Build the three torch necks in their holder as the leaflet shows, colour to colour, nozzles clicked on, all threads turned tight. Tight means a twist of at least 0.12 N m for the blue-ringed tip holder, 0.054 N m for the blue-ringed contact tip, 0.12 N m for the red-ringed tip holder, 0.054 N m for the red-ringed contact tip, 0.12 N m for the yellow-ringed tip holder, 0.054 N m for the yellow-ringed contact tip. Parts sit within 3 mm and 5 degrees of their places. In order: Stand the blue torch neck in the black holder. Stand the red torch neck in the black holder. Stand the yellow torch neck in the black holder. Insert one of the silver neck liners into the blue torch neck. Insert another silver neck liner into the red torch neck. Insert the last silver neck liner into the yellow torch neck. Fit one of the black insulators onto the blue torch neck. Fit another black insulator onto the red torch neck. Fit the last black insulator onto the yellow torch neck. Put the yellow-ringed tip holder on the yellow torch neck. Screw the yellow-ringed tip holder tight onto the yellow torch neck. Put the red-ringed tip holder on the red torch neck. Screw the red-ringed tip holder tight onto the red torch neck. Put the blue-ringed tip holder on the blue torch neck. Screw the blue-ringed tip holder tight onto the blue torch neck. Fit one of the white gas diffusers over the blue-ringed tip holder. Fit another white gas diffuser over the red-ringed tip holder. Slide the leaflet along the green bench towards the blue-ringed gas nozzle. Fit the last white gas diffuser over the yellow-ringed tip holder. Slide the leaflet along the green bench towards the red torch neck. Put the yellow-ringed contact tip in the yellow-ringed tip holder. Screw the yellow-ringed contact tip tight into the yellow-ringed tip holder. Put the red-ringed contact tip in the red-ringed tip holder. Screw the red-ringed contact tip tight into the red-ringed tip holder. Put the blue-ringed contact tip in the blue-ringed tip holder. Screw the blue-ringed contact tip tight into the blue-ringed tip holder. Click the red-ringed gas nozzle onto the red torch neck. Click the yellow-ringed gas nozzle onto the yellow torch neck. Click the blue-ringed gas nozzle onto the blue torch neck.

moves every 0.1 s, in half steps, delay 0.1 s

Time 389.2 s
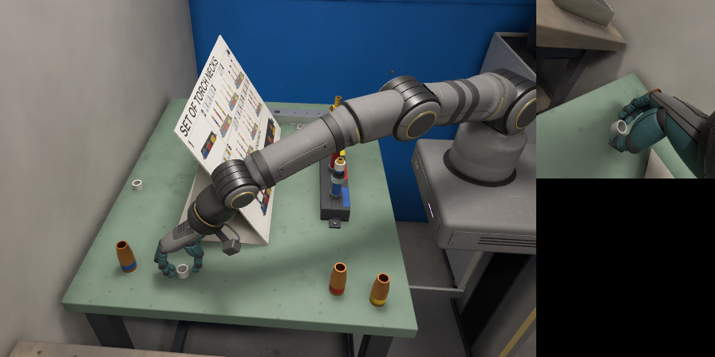C540 R457649371500600500400500492031t513518604i520561606m505561605e554584404

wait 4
R502498501
hold
hold
R501498503
hold
hold
Rt500505500i500493500m500495500
hold
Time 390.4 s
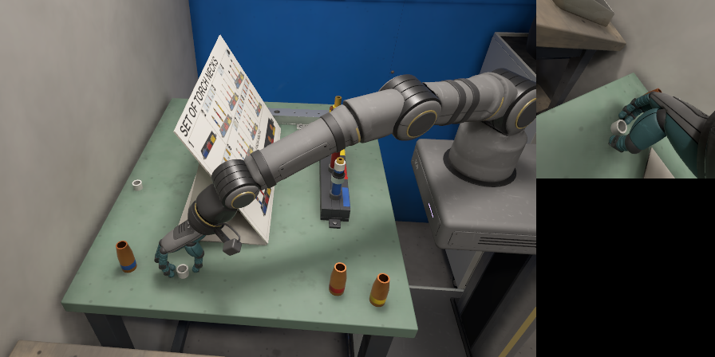C540 R457649371500600500400500492031t513518604i520561606m505561605e555583403

Rt500505500i500493500m500495500
Rt500504500i500493500m500494500
Rt500504500i500493500m500495500
Rt500504500i500493499m500494500
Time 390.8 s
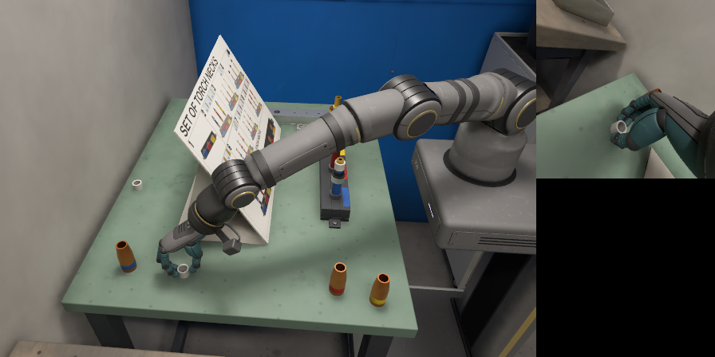C540 R457649371500600500400500492017t513523604i521552606m505554606e555583403

Rt500499500i499498499m500494500
Rt500504499i499496499m500498499
Rt501510497i499495498m500498498
Rt501509498i499496499m500500498
